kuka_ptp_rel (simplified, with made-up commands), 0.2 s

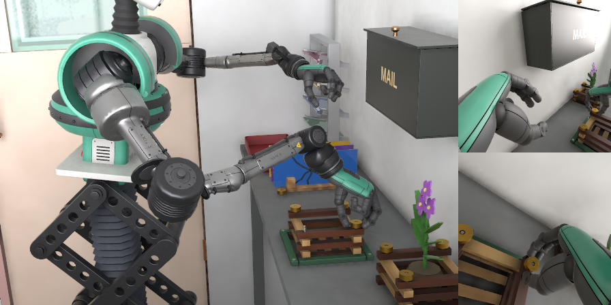R joints 45 39 -48 100 27 -72 45, 564 -167 85, -1 -1 -100, 100 0 -1, 24, tips 16 28 124, 24 67 125, 7 67 125, -10 40 58, -22 41 52. L joints 39 72 -34 112 115 -30 -5, 519 170 291, 11 -70 -71, -85 30 -43, 32, tips 15 -23 124, 24 -71 125, 6 -70 125, -10 -40 66, -21 -39 59. Torso joints 249. Base. Camera 403 -1432 641, -8 95 -29, 100 8 -4

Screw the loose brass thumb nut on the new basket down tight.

R: PTP_REL {A1 2.30, A2 3.44, A3 -0.59, A4 -3.94, A5 18.64, A6 9.56, A7 -27.57}
R: GRIP(27.8)
L: PTP_REL {A1 -0.08, A2 0.05, A3 0.07, A4 0.00, A5 0.12, A6 0.01, A7 -0.11}
